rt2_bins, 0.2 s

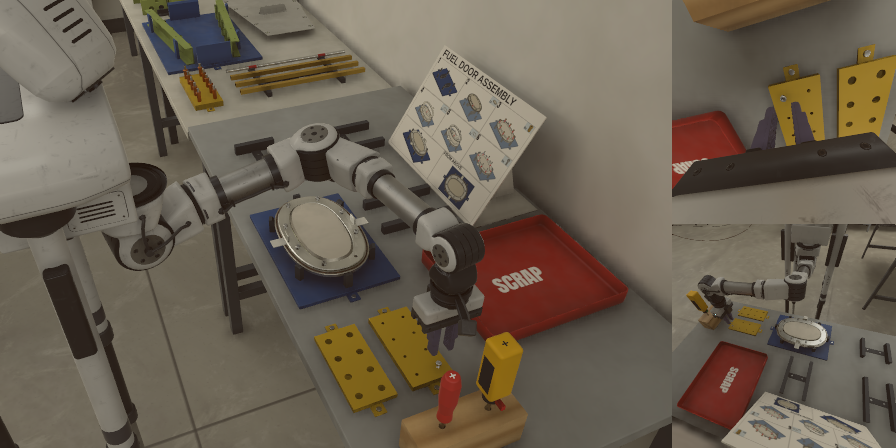R 678 -337 921, -1 0 -100, -100 2 1, 22. Base. Camera 191 -951 1788, 33 71 -62, 91 -41 1

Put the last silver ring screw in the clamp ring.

0 129 126 121 128 128 128 205 128 128 128
